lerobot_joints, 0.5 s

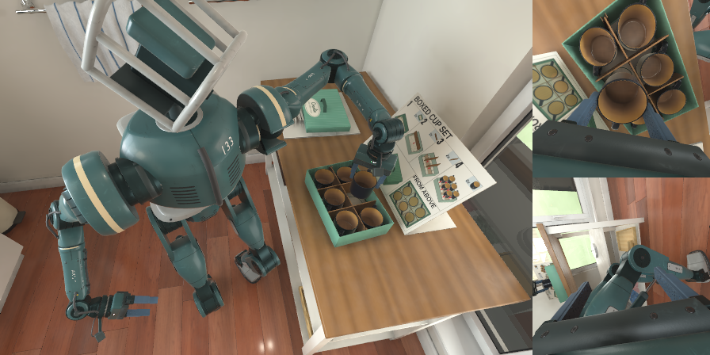R joints -47 23 20 79 -71 72 -46, 105 -315 608, 40 77 -50, -17 -47 -86, 110. L joints 77 108 -82 124 -89 85 -48, 267 463 924, 0 0 -100, -90 -43 1, 74. Torso joints 366. Base. Camera 524 -115 1616, -51 36 -78, 58 82 0
{"right_j1.pos": -46.6, "right_j2.pos": 22.5, "right_j3.pos": 19.8, "right_j4.pos": 79.0, "right_j5.pos": -70.9, "right_j6.pos": 72.4, "right_j7.pos": -46.1, "right_grip.pos": 100, "left_j1.pos": 77.2, "left_j2.pos": 107.9, "left_j3.pos": -81.9, "left_j4.pos": 124.3, "left_j5.pos": -88.8, "left_j6.pos": 84.6, "left_j7.pos": -48.0, "left_grip.pos": 68, "t1.pos": 366.4, "forward.pos": 0.0, "left.pos": 0.0, "turn_left.pos": 0.0}

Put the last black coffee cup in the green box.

{"right_j1.pos": -46.5, "right_j2.pos": 22.5, "right_j3.pos": 19.8, "right_j4.pos": 79.0, "right_j5.pos": -70.9, "right_j6.pos": 72.5, "right_j7.pos": -46.1, "right_grip.pos": 100, "left_j1.pos": 75.7, "left_j2.pos": 107.6, "left_j3.pos": -83.9, "left_j4.pos": 124.1, "left_j5.pos": -90.4, "left_j6.pos": 81.6, "left_j7.pos": -47.8, "left_grip.pos": 55, "t1.pos": 366.5, "forward.pos": -0.1, "left.pos": 0.1, "turn_left.pos": 0.0}
